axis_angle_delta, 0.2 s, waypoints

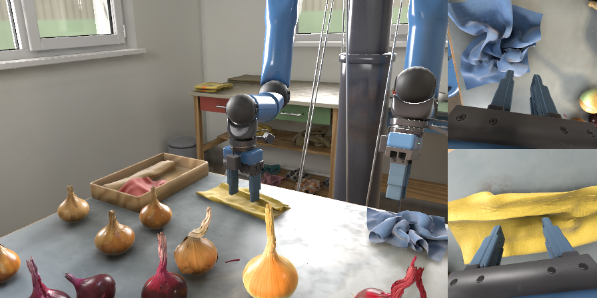R 494 -97 25, -1 0 -100, 11 99 0, 61. L 461 265 102, 28 0 -96, 96 0 28, 29. Base. Camera 1262 435 452, -75 -58 -31, -60 80 -3

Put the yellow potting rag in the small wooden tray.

right position: 0.0 0.0 -0.8; rotation: 0.08 -0.29 -0.95 0.3
base: 0.0 0.0 0.0
